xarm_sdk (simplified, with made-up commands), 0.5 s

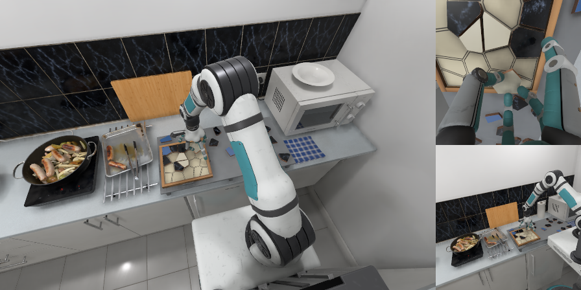R 583 147 123, 0 -1 -100, 62 -78 1, 35, tips 0 -26 147, 89 -29 145, 16 21 147, -15 20 147, -90 -29 145. Base. Camera 14 171 898, 57 -14 -81, -24 -97 0
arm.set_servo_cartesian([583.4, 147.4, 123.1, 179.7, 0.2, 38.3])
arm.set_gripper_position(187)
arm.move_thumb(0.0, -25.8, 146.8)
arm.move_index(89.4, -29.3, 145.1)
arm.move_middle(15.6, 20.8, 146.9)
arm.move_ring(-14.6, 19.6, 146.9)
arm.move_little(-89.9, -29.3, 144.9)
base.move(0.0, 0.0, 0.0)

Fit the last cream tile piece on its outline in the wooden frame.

arm.set_servo_cartesian([567.7, 185.4, 111.0, 180.3, 0.1, 27.6])
arm.set_gripper_position(108)
arm.move_thumb(0.0, -18.5, 143.8)
arm.move_index(89.2, -29.3, 145.2)
arm.move_middle(11.6, 15.8, 143.9)
arm.move_ring(-10.2, 14.4, 144.0)
arm.move_little(-89.4, -29.2, 145.2)
base.move(0.0, 0.1, 0.0)
